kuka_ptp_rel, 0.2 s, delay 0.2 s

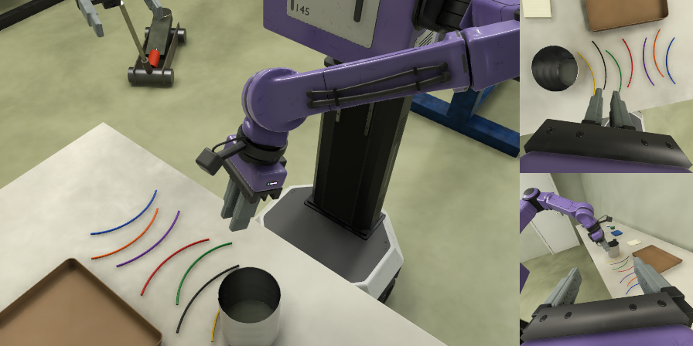R joints 145 98 46 127 132 55 -71, 439 -204 299, 34 91 -26, 94 -35 0, 94. L joints 123 36 55 104 81 66 22, 553 125 138, 31 -11 -95, -36 -93 -1, 17. Torso joints 745. Camera 892 449 742, -53 -43 -74, -63 78 0

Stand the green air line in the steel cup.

R: PTP_REL {A1 -0.01, A2 0.16, A3 0.08, A4 0.07, A5 -0.13, A6 0.10, A7 0.04}
L: PTP_REL {A1 -3.88, A2 -2.06, A3 -0.72, A4 -1.90, A5 -1.78, A6 -3.09, A7 1.57}
